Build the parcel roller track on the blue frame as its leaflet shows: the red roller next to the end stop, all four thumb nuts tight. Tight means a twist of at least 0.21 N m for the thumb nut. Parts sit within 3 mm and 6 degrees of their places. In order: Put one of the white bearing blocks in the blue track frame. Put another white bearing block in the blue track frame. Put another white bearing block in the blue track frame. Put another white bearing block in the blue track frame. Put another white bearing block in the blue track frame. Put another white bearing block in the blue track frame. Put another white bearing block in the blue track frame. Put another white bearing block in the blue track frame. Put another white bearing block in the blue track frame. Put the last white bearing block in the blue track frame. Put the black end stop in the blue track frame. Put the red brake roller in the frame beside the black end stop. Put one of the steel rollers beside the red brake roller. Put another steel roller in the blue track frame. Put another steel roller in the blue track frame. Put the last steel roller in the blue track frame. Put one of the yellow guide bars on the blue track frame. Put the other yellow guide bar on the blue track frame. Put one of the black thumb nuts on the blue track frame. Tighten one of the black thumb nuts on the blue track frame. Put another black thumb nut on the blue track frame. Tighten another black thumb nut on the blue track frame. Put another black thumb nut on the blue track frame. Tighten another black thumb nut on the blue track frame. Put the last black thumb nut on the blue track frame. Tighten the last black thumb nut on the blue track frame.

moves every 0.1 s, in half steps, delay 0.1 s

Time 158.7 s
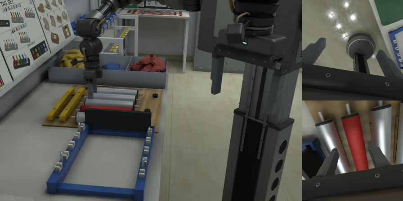C523 R439645604500600500508500600062e466538645 L543562402500600500432500573110e603480416

R498518502
hold
hold
hold
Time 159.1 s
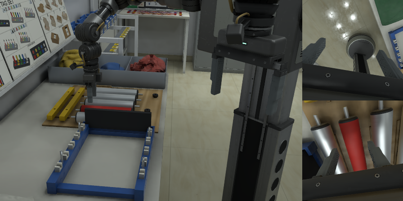C523 R438649605501600500507500600062e465540644 L543562402500600500432500573110e603480416

hold
hold
R522514497
R544530496
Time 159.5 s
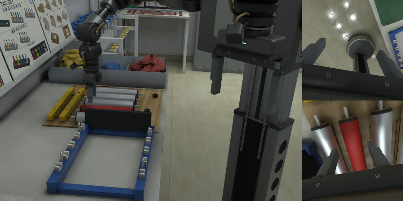C523 R438649605500600500507500600062e465540644 L543562402500600500432500573110e603480416

R566544495
R568550494
R556550496
R538546497
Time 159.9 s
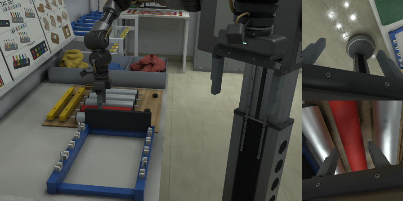C523 R450658604500600500507500600062e465542644 L543562402500600500432500573110e603480416

R520540497e487516478
R510538499
R502522498500500502500
hold
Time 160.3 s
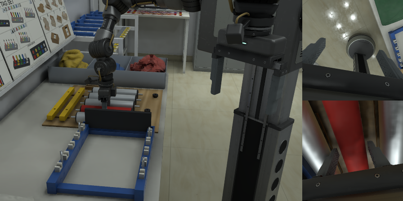C523 R454666604500600500507500600062e463545640 L543562402500600500432500573110e603480416

hold
hold
hold
hold
hold
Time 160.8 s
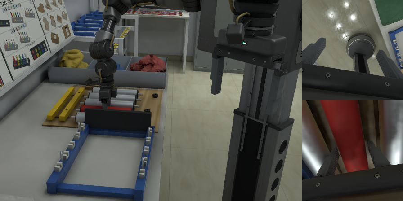C523 R454666604500600500507500600062e463546639 L543562402500600500432500573110e603480416

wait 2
R500500500500500500460
R500500500500500500460
R500500498500500500460
R500500500500500500460
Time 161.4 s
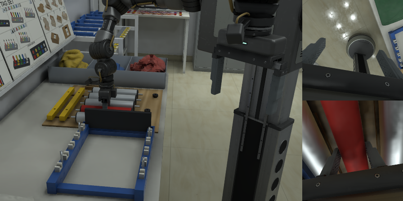C523 R454666604500600500507500600049e463546639 L543562402500600500432500573110e603480416

R500500498500500500490
R500500498500500500490
R499486496500500500490
R499464496
R501436492
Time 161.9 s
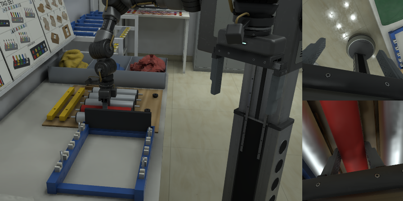C523 R454665603500600500507500600049e463546639 L543562402500600500432500573110e603480416

R506408487
R512398470
R516400453
R521416432
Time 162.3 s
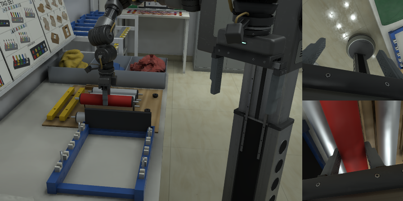C523 R455648600499600500507500600049e466540645 L543562402500600500432500573110e603480416

R522434416500502498500
R527456403
R530474397
R533486392e443510397
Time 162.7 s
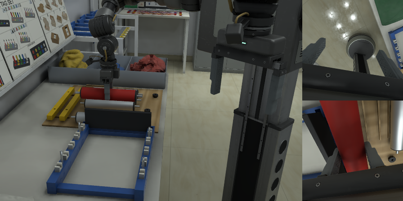C523 R460637583500600500509500600049e462539639 L543562402500600500432500573110e603480416

R535492392500500500500
R532496396
R529498407
R523500420
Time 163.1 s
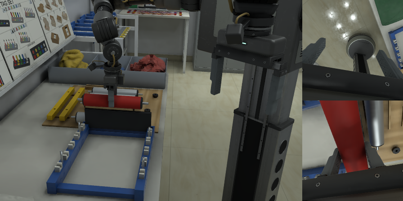C523 R466636560500600500509500600049e450543613 L543562402500600500432500573110e603480416

R518500445
R511500466
R508498485
R503496495
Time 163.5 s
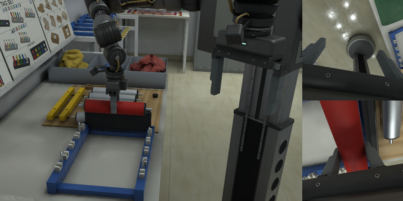C523 R469637552500600500509500600049e448544604 L543562402500600500432500573110e603480416

hold
hold
hold
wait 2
R504496499
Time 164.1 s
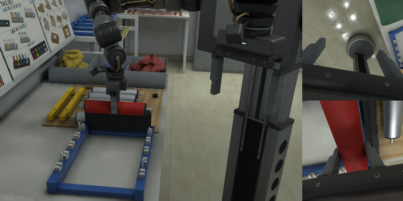C523 R469637552500600500509500600049e448544604 L543562402500600500432500573110e603480416

hold
hold
hold
R500520502500500502500
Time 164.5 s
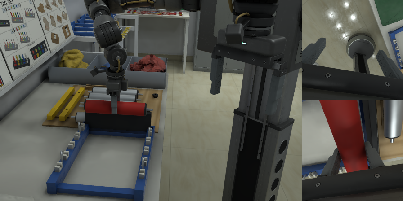C523 R469637552500600500509500600049e448544603 L543562402500600500432500573110e603480416

R500546500
R500568500500502502500
R500574500501502504500e506542485
R500564500e505534489
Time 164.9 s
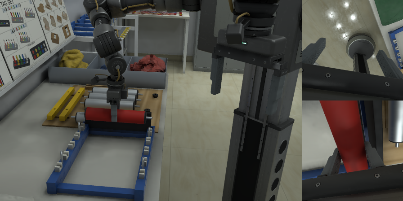C523 R469647552499600500509500600049e448550602 L543562402500600500432500573110e603480416

R502546500e505526489
R502526500e503514495
R502514502
R500508500
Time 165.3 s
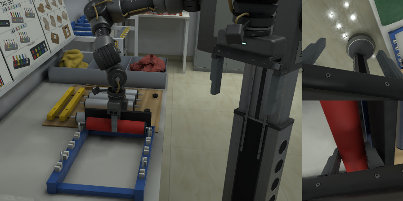C523 R469657552498600500509500600049e450556600 L543562402500600500432500573110e603480416

R500510500
R502516500
R500518500
R500512500
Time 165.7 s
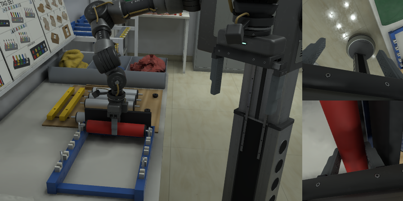C523 R469660552498600500509500600049e450557600 L543562402500600500432500573110e603480416

hold
R500500500499500504500
hold
hold
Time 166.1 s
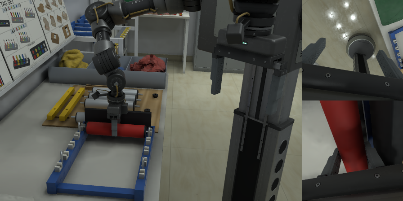C523 R469661552499600500509500600049e450558600 L543562402500600500432500573110e603480416

hold
R500504500501500504510
R500504500501500504507
hold
hold
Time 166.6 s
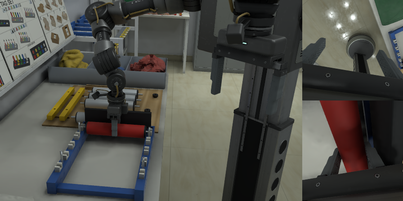C523 R469661552499600500509501600055e450558600 L543562402500600500432500573110e603480416

R500488500
R500462500
R500434500
R500410500
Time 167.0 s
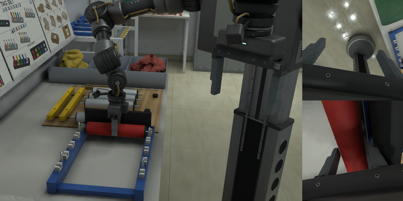C523 R469657552497600500509501600056e450555601 L543562402500600500432500573110e603480416

R500400502
R496400503e489430506
R490420512e492432513
R477444525502500498500e500446530
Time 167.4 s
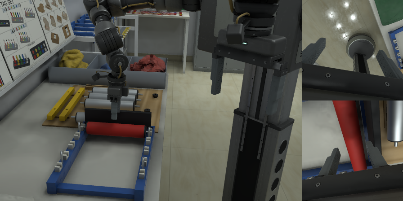C523 R469640552497600499509501600056e448546603 L543562402500600500432500573110e603480416

R460474544e510470557
R442498563e520486580
R432516574e526496583
R426520579500498498500
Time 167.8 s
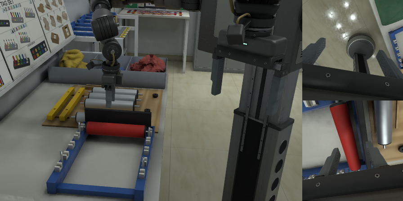C523 R462634560498600500509500600056e449539613 L543562402500600500432500573110e603480416

R425524581
R425526581500498498500
R430532575
R439540567
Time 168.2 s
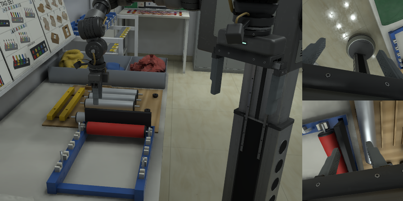C523 R447638576500600500508500600056e455539628 L543562402500600500432500573110e603480416

R453544551500500500500
R471544535
R486532514
R497516505
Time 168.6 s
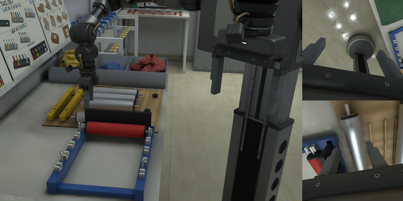C523 R437647586501600500507500600056e457541631 L543562402500600500432500573110e603480416

R500504500
hold
hold
hold
